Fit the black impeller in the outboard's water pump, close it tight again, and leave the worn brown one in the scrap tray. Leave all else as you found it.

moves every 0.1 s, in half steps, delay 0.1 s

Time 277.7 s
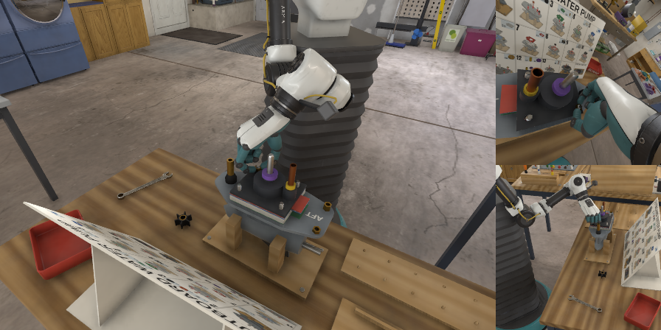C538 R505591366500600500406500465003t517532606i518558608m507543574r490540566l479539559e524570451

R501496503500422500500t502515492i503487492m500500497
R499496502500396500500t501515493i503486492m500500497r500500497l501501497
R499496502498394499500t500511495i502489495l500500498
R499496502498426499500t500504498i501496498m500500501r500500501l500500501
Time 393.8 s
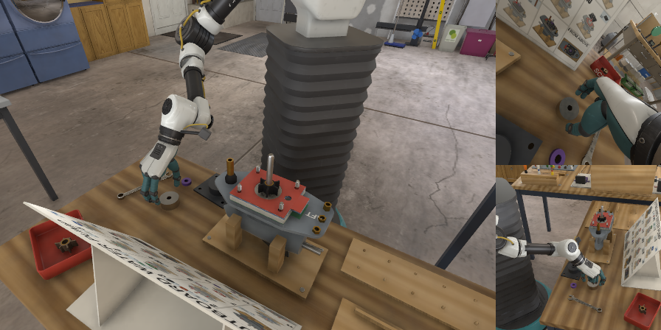C538 R444628389501600500447500415065t515507624i524587625m506587625r490540566l479539559e458549486

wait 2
R502498501
hold
R503500499
hold
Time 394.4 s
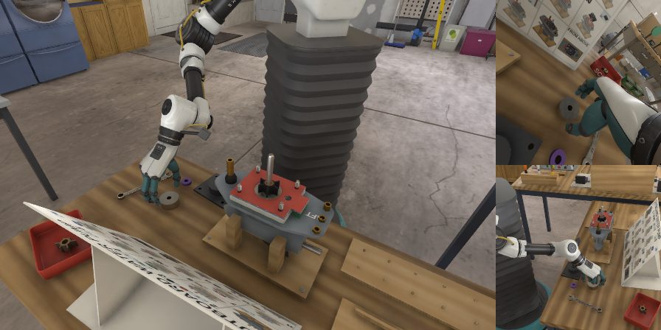C538 R444628389500600500447500415065t515507624i524587625m506587625r490540566l479539559e458550486

hold
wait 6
R508508496
R513518494
R512526496
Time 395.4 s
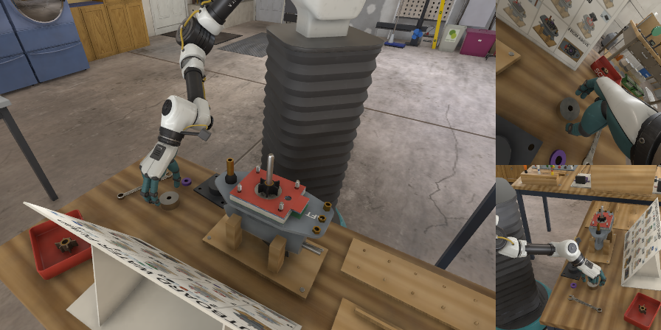C538 R444629389500600500447500415065t515507624i524587625m506587625r490540566l479539559e460552485

R507524498
R504516499
Rt500506500i500495500m500495500
hold
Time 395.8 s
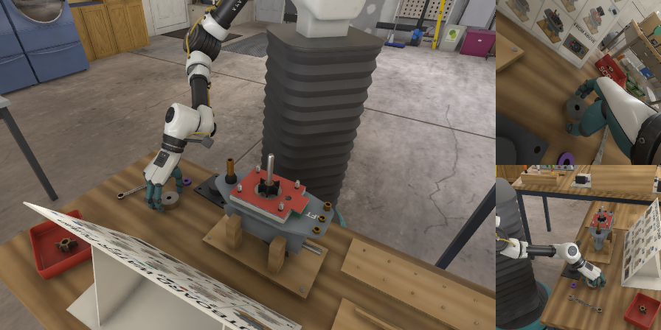C538 R445634388500600500447500415065t515507624i524586625m506586625r490540566l479539559e464555485

Rt500506500i500495500m500495500
Rt500505500i500495500m500495500
Rt500504500i500495500m500495500
Rt500504500i500495500m500495500
